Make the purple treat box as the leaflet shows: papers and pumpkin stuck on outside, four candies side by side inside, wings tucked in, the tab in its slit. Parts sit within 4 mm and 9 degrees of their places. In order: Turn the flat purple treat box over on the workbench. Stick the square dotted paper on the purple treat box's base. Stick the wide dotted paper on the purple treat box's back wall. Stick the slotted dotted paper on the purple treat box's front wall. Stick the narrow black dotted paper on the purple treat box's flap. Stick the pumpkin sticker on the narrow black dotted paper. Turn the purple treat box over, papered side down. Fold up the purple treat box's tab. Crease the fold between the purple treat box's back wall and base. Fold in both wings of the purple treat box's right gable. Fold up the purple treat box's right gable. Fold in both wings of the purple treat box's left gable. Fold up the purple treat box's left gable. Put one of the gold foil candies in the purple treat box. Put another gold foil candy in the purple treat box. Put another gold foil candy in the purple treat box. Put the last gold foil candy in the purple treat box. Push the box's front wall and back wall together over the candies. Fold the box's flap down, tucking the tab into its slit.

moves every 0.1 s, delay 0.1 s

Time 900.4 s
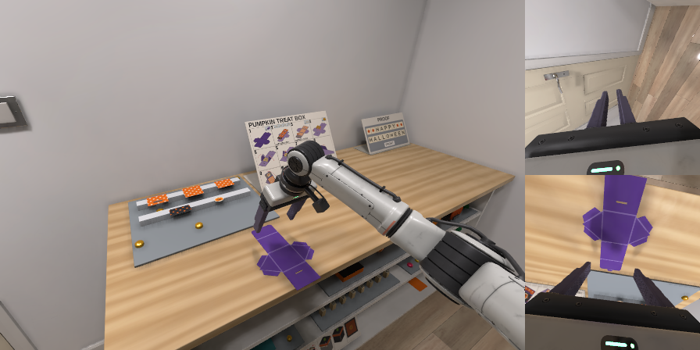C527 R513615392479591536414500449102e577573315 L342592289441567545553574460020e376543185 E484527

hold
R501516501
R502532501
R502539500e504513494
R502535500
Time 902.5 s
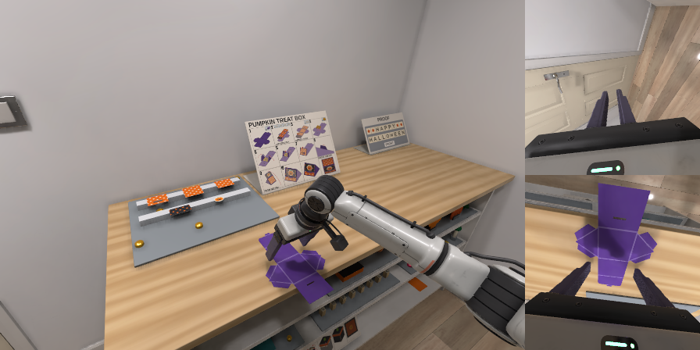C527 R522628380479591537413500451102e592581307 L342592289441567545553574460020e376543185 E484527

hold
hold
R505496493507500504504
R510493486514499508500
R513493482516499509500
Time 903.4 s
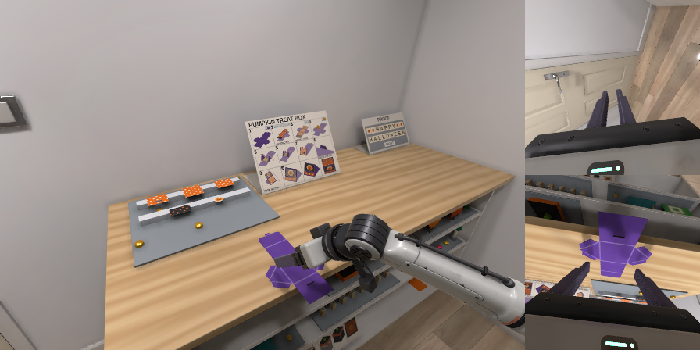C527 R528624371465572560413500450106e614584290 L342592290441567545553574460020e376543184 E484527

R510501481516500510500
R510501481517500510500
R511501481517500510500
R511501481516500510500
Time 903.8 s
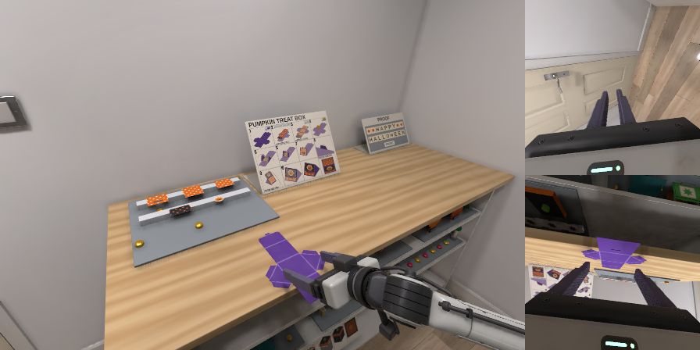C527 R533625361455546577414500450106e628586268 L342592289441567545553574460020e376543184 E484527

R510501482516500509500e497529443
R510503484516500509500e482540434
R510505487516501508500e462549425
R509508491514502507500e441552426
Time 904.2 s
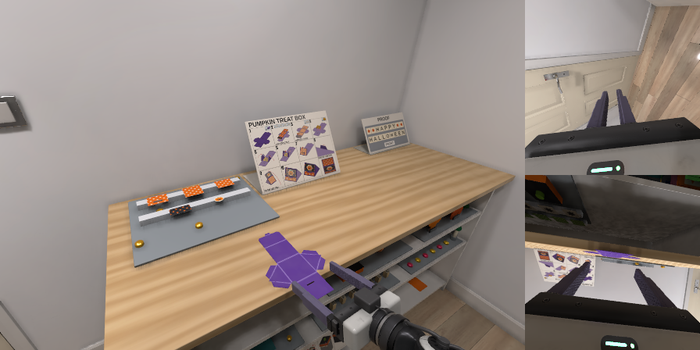C527 R537625354449520584415499448106e621601241 L342592289441567545553574460020e376543184 E484527

R507510494512502506500e425548437
R505510495511501506500e420538454
R503511496513500508500e420528472
R501511496515500509500
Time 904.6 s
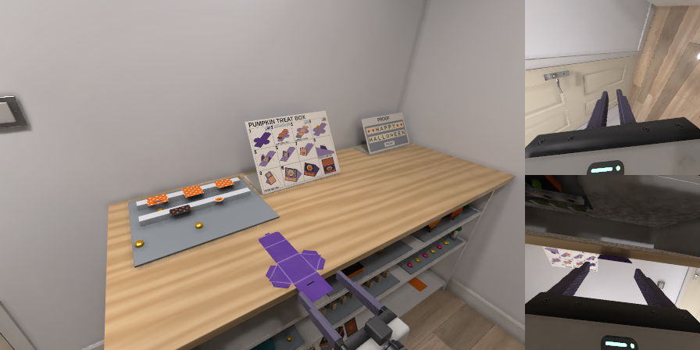C527 R540629351449500586414500449106e589618220 L342592289441567545553574460020e376543185 E484527

R501512496517500510500
R501513496517500510500
R501512497517500510500
R500512497516500510500e486508533
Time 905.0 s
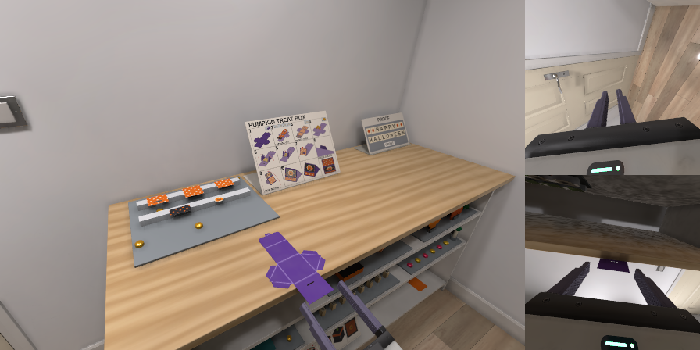C527 R541634349450475583414500449106e572622224 L342592289441567545553574460020e376543185 E484527

R501508498511501506500e497504524
R501503499504501502500
hold
hold
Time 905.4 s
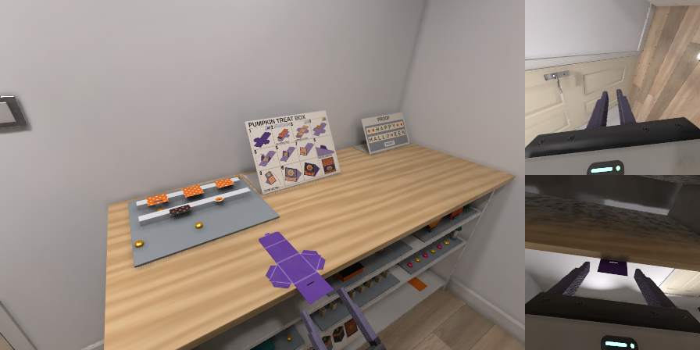C527 R541638348455457578414500450106e568624233 L342592289441567545553574460020e376543184 E484527

hold
hold
R496496507
R492493514
R494494511
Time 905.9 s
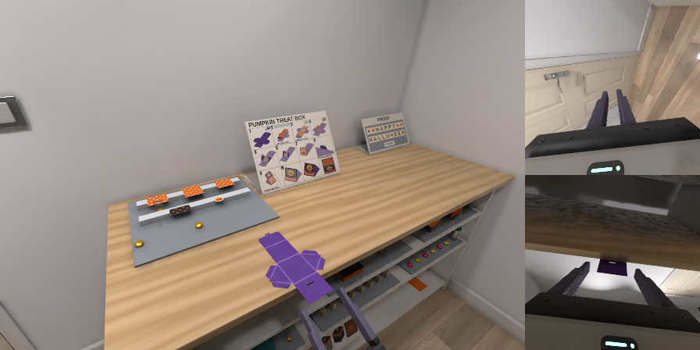C527 R540637350454458578414500450106e567624235 L342592289441567545553574460020e376543185 E484527

R498498504
hold
hold
R500500500500500500495
hold
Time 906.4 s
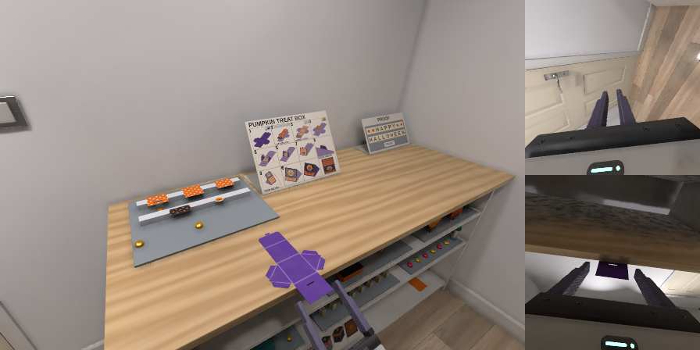C527 R539636352454458578414500450106e567624236 L342592289441567545553574460020e376543185 E484527

hold
R500500500500500500495
hold
R500500500500500500495
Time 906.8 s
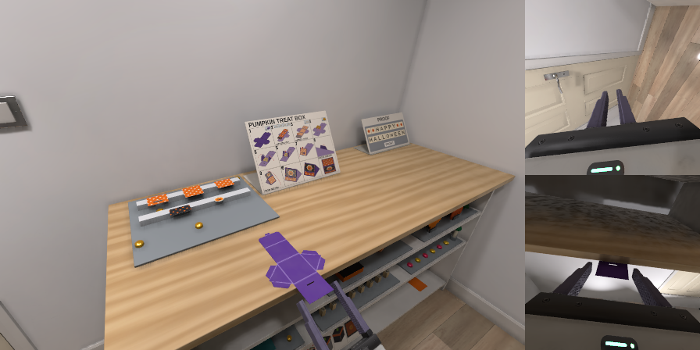C527 R539636352454458578414500449096e567624236 L342592289441567545553574460020e376543185 E484527

hold
R500500500500500500495
hold
R500500500500500500495
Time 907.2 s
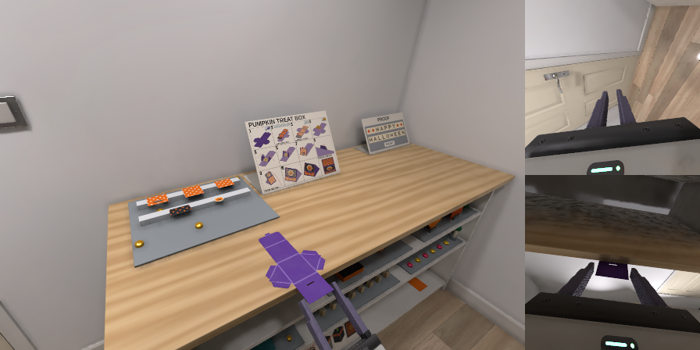C527 R539636352454458578414500449086e567624236 L342592289441567545553574460020e376543185 E484527

hold
R500500500500500500495
hold
R500500500500500500495
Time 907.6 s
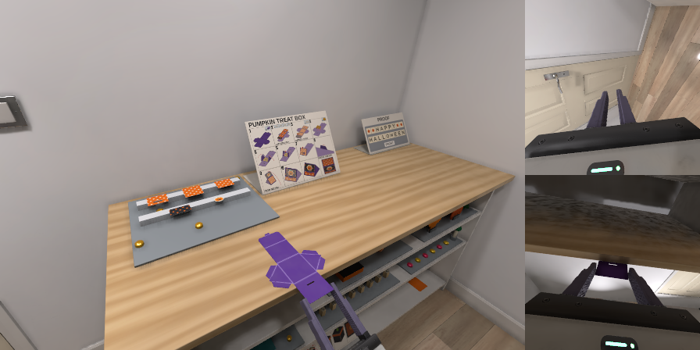C527 R539636352454458578414500449076e567624236 L342592289441567545553574460020e376543185 E484527

hold
R500500500500500500495
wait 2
R500494500
R500486500
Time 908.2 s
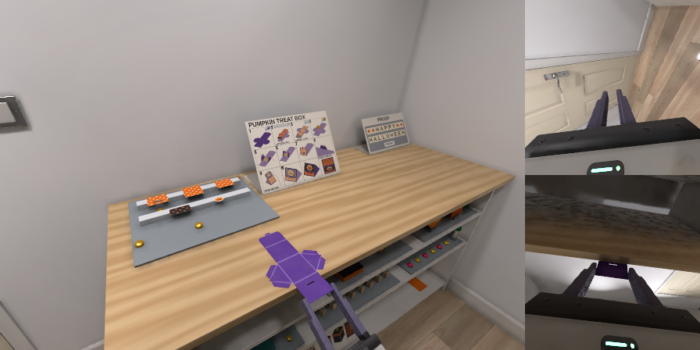C527 R539635352454458578414500450075e567624235 L342592289441567545553574460020e376543185 E484527

R500473500
R500462500
R498461499502498497500
R497466499504497494500
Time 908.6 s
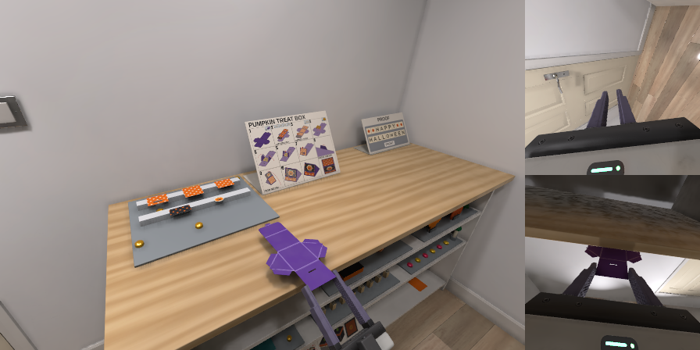C527 R538620352453458578414502449075e570623229 L342592290441567545553574460020e376543185 E484527

R495475499507495491500
R494483499510493488500
R494486499511492486500
R494487498510492485500e522498516
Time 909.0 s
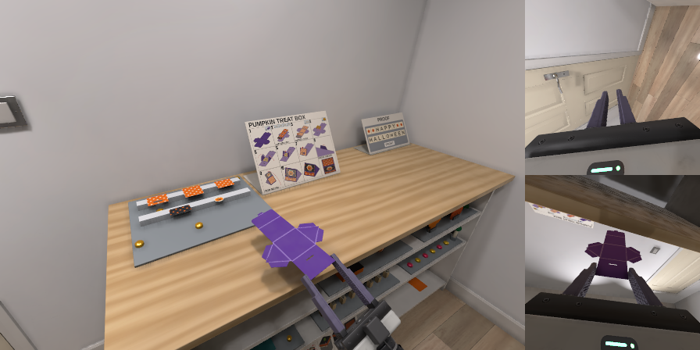C527 R536612352441458569420520443075e577623232 L342592289441567545553574460020e376543185 E484527

R493488498510492486500
R493489499511493487500
R493490499512493487500
R493491499512492487500
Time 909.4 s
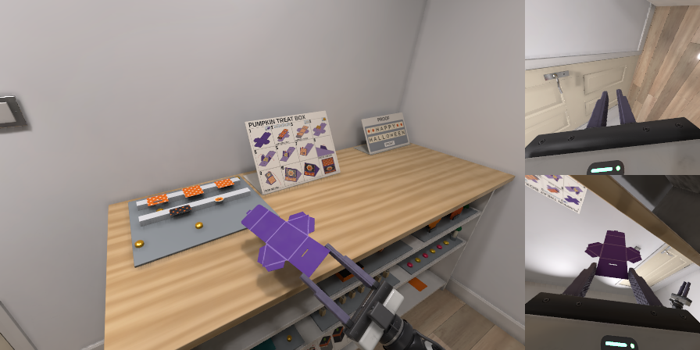C527 R533607351424462552435548441075e588621241 L342592289441567545553574460020e376543185 E484527

R493492499512492487500
R493493498513492487500
R493493498513493488500
R493494499513493489500
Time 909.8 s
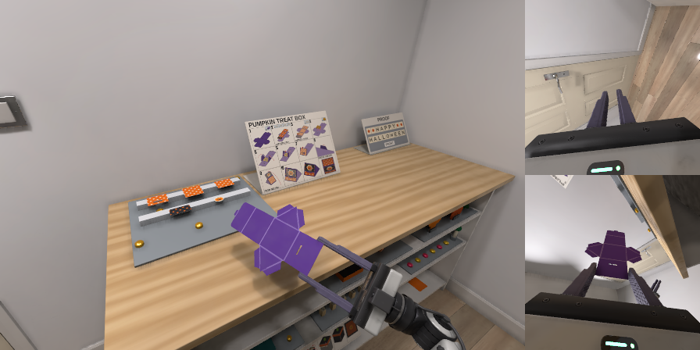C527 R530604351413468538451568445075e593619249 L342592289441567545553574460020e376543185 E484527

R493495499513492489500
R493496499514492489500
R493497499514493490500
R493497499514493490500
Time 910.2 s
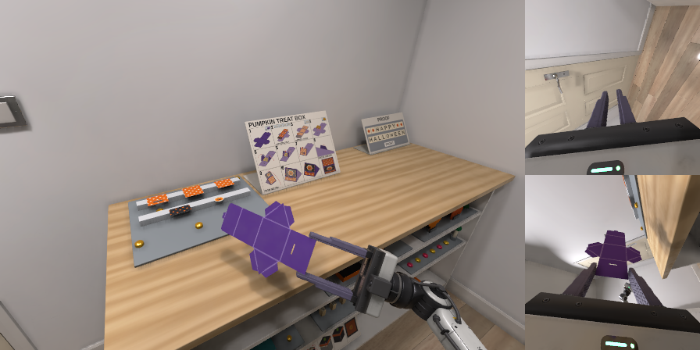C527 R527602350404478520471586458075e598615262 L342592289441567545553574460020e376543185 E484527

R492497498515492491500
R493499499515492491500
R493499499515493492500
R493499499516493492500
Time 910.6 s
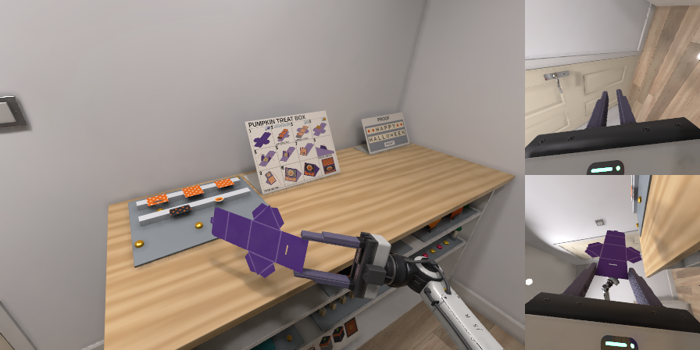C527 R524601349401487506486596474075e598612269 L342592289441567545553574460020e376543185 E484527

R493500499516493492500
R494500499515493493500
R496500499509496495500
hold
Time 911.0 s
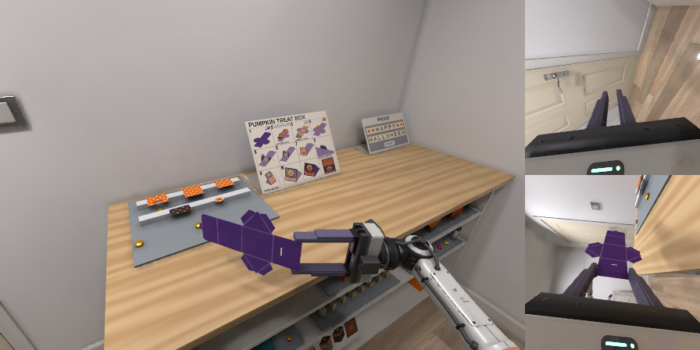C527 R521601349400497494498600496075e598608278 L342592289441567545553574460020e376543185 E484527

R500500500500500500500
hold
hold
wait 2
R497500499507497498500
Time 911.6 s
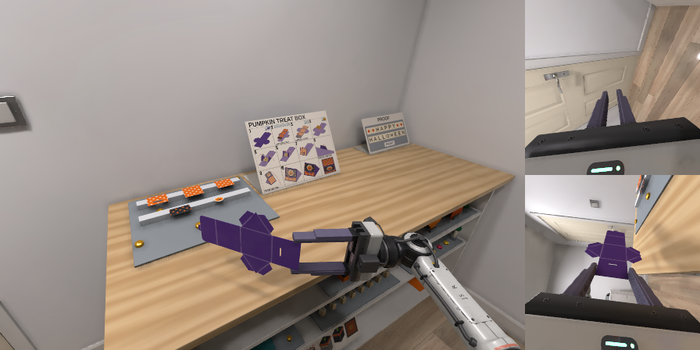C527 R521601349400498494498600496075e598608279 L342592290441567545553574460020e376543185 E484527

R494500499514493495500
R493500499517492494500
R493500499517492495500
R493500498517493495500e492494514 L500500500
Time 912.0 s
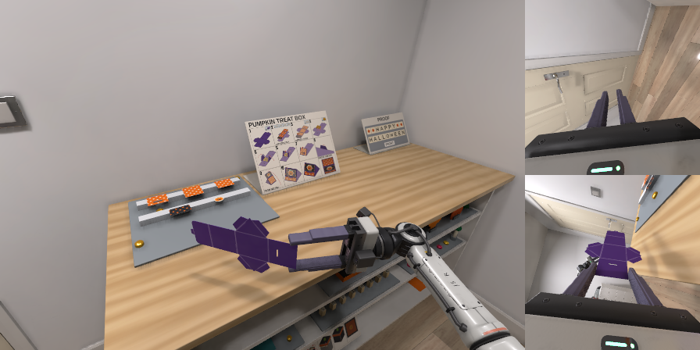C527 R519601348401506485504599517075e596604286 L342592289441567545553574460020e376543185 E484527

R493500499517493495500
R493500499517493496500
R493500499517492497500
R493500499517492498500
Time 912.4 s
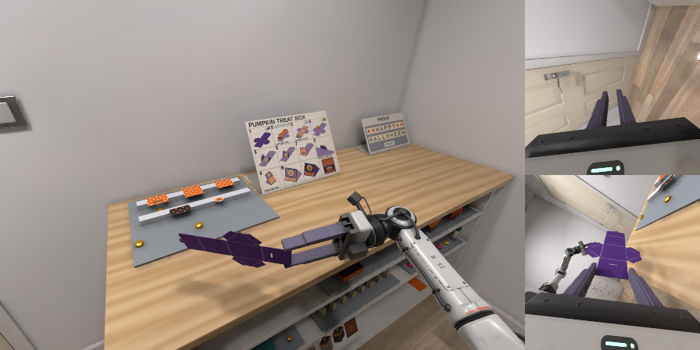C527 R516601348404516478507592539075e594602290 L342592289441567545553574460020e376543185 E484527

R493500498518492498500
R493500498518493498500
R493499499517493498500
R493499499517493499500
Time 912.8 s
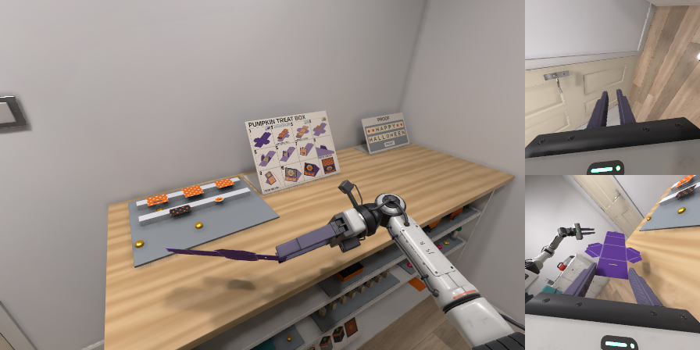C527 R512601347408527472503576565075e591598295 L342592290441567545553574460020e376543185 E484527

R493500499518493500500
R493500499518492501500
R492500499517492501500
R492500498517493501500
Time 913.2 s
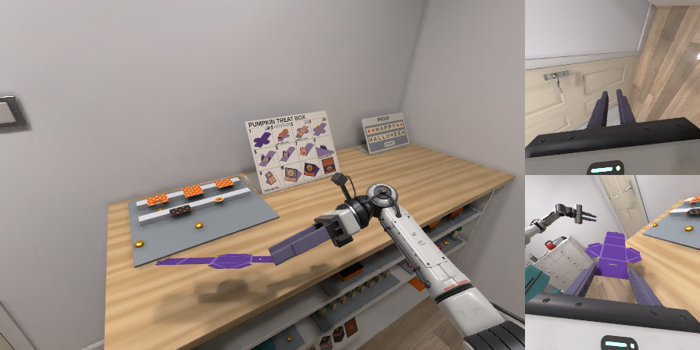C527 R509600347411534470494556583075e589597298 L342592290441567545553574460020e376543185 E484527

R492500498517493502500
R493499499517492503500
R493500499517492503500
R494501499517493504500
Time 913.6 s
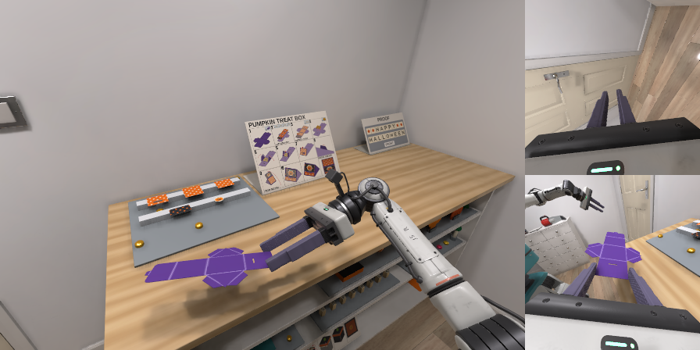C527 R506600346413539470483535592075e587596298 L342592290441567545553574460020e376543185 E484527

R494500499517493504500e494503500
R493500499517493504500
R493500498516493504500
R496500499510496502500
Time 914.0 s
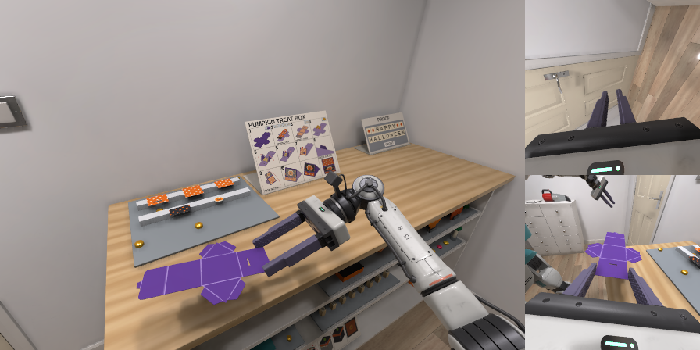C527 R503600346414542471472509595075e585597299 L342592290441567545553574460020e376543185 E484527

hold
R500500500
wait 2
B500500499
B500500494
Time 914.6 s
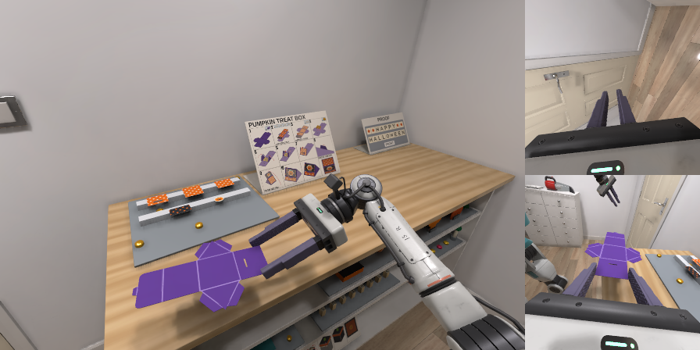C527 R502600345414543471468500595075e585597298 L342592290441567545553574460020e376543185 E484527

B500500487
B500500480
B500500474
R501500500 L500500501 B500500467
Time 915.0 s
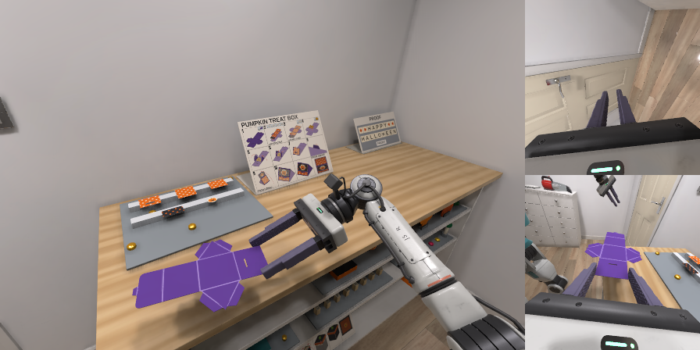C527 R502600345414543471468500595075e586597298 L342592289441567545553574460020e376543186 E484527

B500500461
L501500501 B500500455
B500500450
B500500444
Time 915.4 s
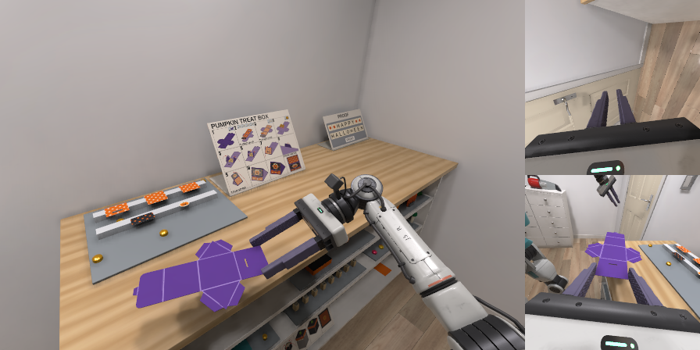C527 R503600345414543471468500595075e585597298 L342592290441567545553574459020e376543185 E484527

R501500500 B500500439
B500500435
L500500501 B500500431
B500500427
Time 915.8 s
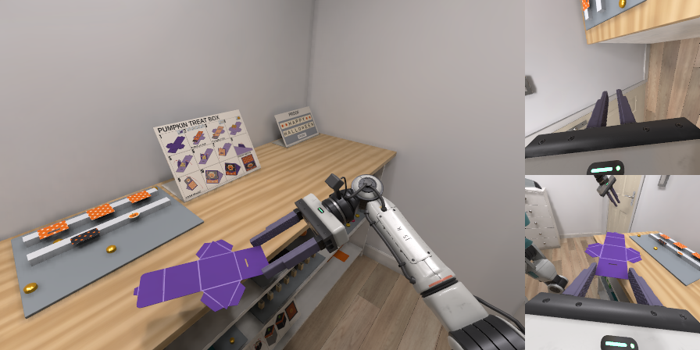C527 R503600345414543471468500595075e588597296 L342592290441567544554574459020e375543189 E484527

B500500424
L501499500 B500500421
B500500419
B500500417
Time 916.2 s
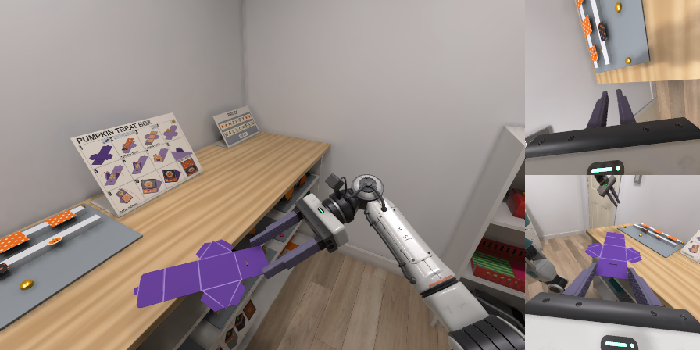C527 R503600345414543471468500595075e586597298 L342592290441567544554574459020e376543185 E484527

L500500500 B500500416
B500500416
B500500416
R500500500 B500500416
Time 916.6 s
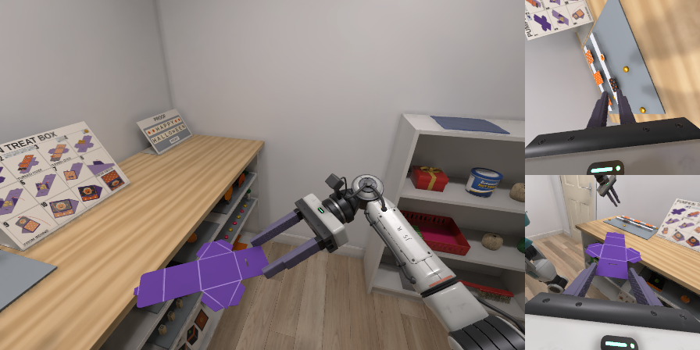C527 R503600345414542471468500595075e585597298 L342592290441567544554574459020e376543185 E484527

B500500417
B500500419
B500500422
B500500425
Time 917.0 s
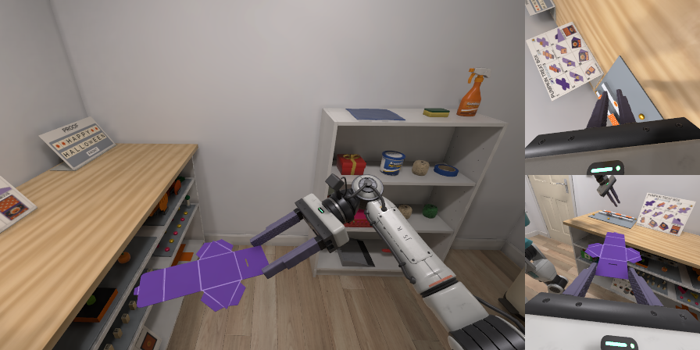C527 R503600345414542471468500595075e588597296 L342592290441567544554574459020e375543189 E484527

B500500428
B500500431
B500500435
L500500499 B500500439
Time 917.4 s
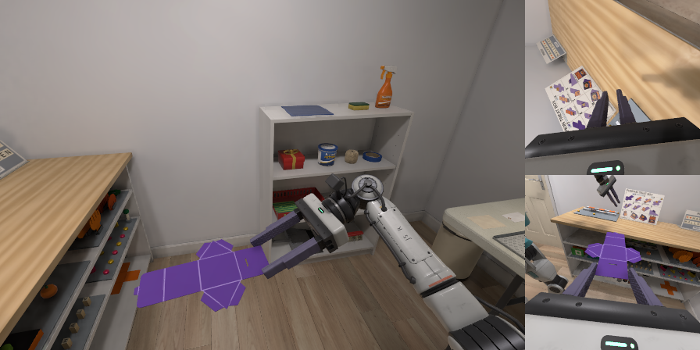C527 R503600345414542471468500595075e587597296 L342592290441567544554574459020e375543189 E484527

B500500445
B500500450
R499500500500499500500 B500500456
B500500462
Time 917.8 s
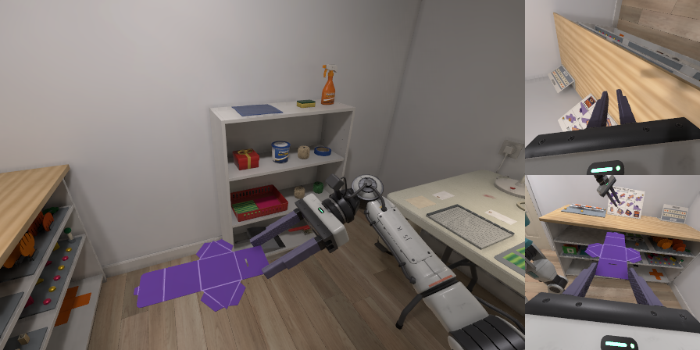C527 R503600345414542471468500595075e587597297 L342592290441567544554574460020e375543187 E484527

L499500499 B500500468
B500500474
B500500481
R499500500 B500500488
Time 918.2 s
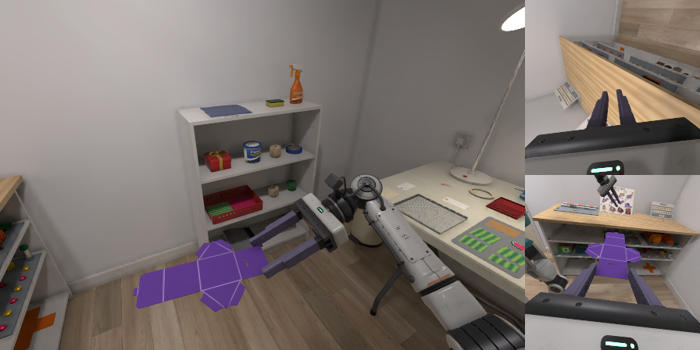C527 R503600345414542471468500595075e585597299 L342592290441567544553574460020e376543185 E484527

L499500499
B502500502
B507500509
B514500518
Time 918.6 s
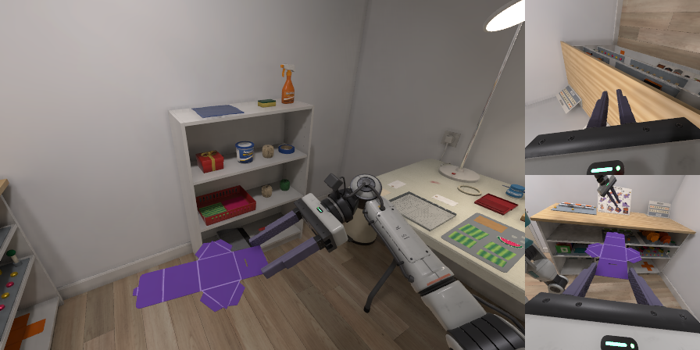C527 R502600345414542471468500595075e584597300 L342592290441567545553574460020e376543185 E484527

B520500526
R498501500 L500501500 B526501534
B531501542
L499501500 B536501549
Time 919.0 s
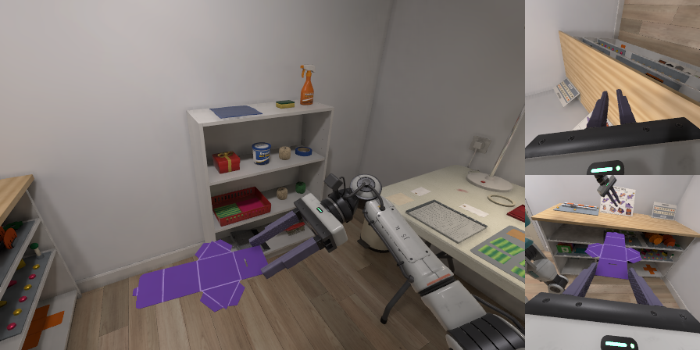C527 R502600345414542471468500595075e582597302 L342592289441567545553574460020e376542184 E484527

L499501500 B541502555
B545503561
B549503566
R499500500 B553503571
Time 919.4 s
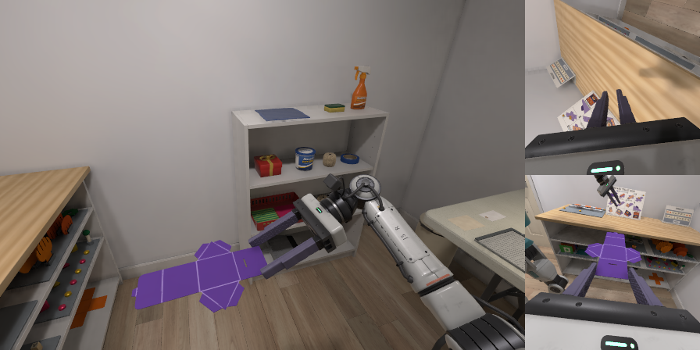C527 R502601345414542470467500595075e582597303 L342592289441567545553574460020e376542183 E484527

L500500500 B556504575
B558504578
L499500499 B559505580
L499500499 B560505582
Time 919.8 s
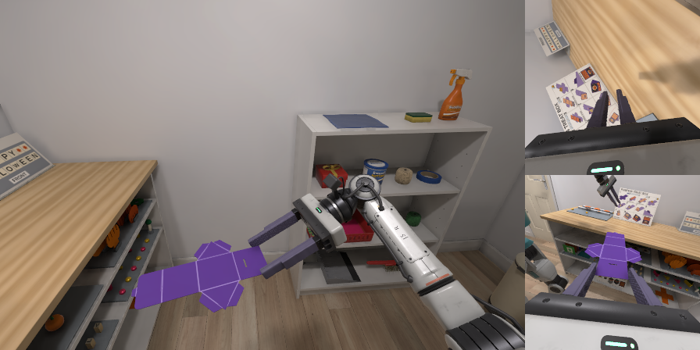C527 R502601345414542470467500595075e585597299 L342592289441567545553574460020e376542184 E484527

R499500500 B561505582
B561504582
B560504581
B559504580
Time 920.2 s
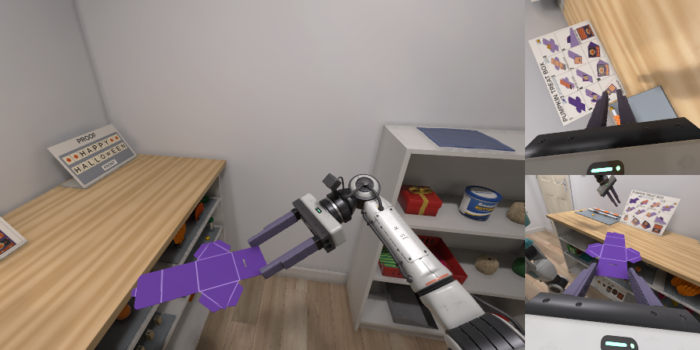C527 R502601345414542470467500594075e584597299 L342592289441567545553574460020e376542184 E484527

B557504577
B554504573
B551504569
B547503564
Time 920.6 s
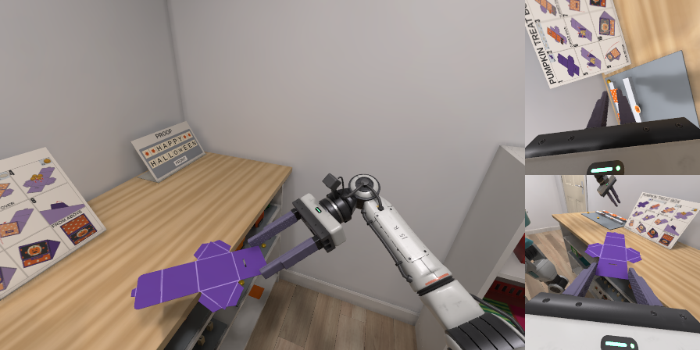C527 R502601345414542470467500594075e581597303 L342592289441567545553574459020e376542183 E484527

L500500500 B543502559
R501499500 B539502552
B534501546
L500500501 B529501538
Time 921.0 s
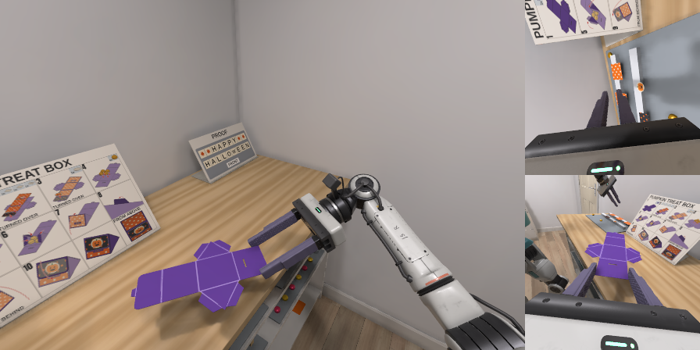C527 R502601345414542470467500595075e583597302 L342592289441567545553574459020e376542183 E484527

R501500499 B523501531
L501499500 B517500523
B511500515
R502499500 L502499501 B505500507
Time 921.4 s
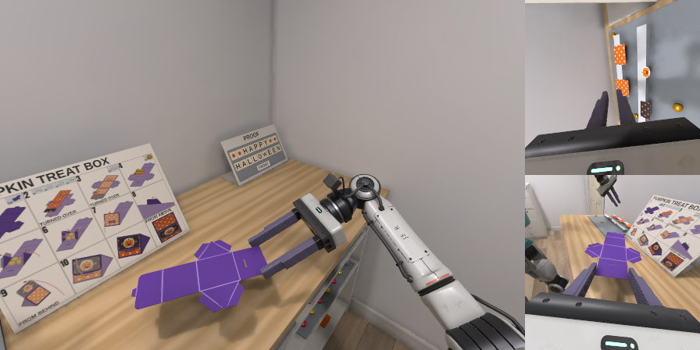C527 R502601345414543470467500595075e585597299 L342592289441567545554574459020e376542184 E484527

hold
L500500500
hold
hold
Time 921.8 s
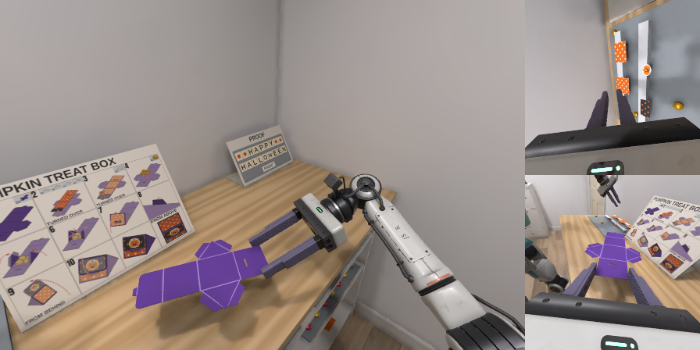C527 R502600345414542471468500595075e585597299 L342592290441567545553574460020e376543185 E484527

hold
E513504
E540513
E575525
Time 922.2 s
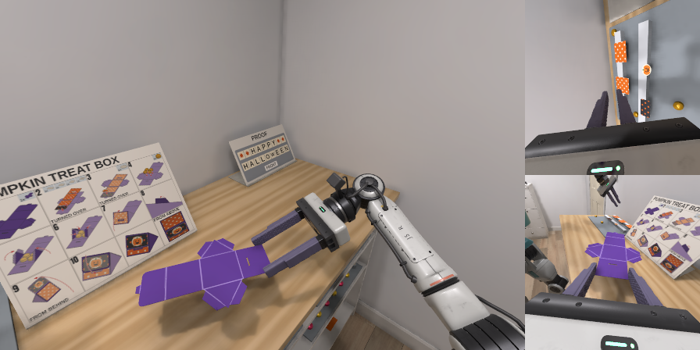C527 R505600345414542473470500595075e587597297 L344592294442567546552574458020e375543188 E485528

E606535
E624541
E626542
E612537
